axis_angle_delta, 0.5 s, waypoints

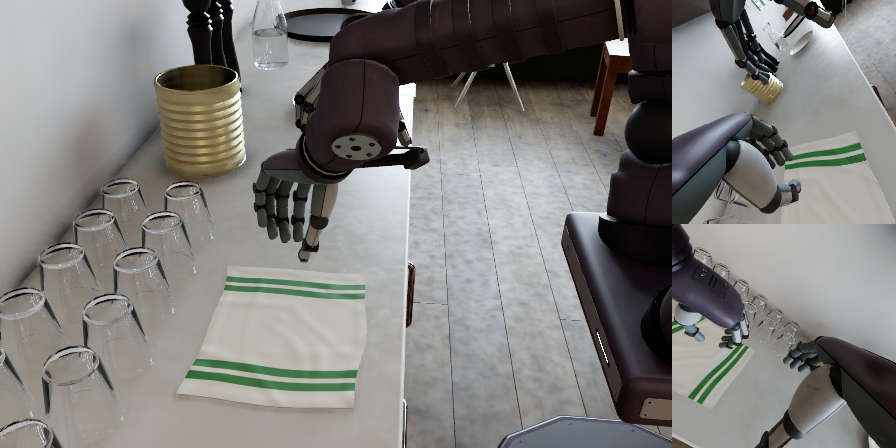R 551 36 188, 0 0 -100, 100 0 0, 114, tips 15 -24 137, 21 109 141, 4 109 141, -13 110 136, -28 111 118. L 609 188 109, 19 2 -98, -46 89 -7, 27, tips 15 -22 139, 21 -64 140, 4 -65 140, -12 -67 136, -27 -69 121. Camera 485 874 554, 10 -85 -52, -99 -11 0

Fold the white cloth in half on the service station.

right position: 0.0 0.0 0.0
left position: 10.4 -6.2 -4.5; rotation: 0.09 -0.18 -0.98 26.1; gripper: 3.2; thumb: 0.0 0.3 0.0; index: 0.0 -0.2 0.0; middle: 0.0 -0.1 0.0; ring: 0.0 0.0 0.0; little: 0.0 0.0 0.0
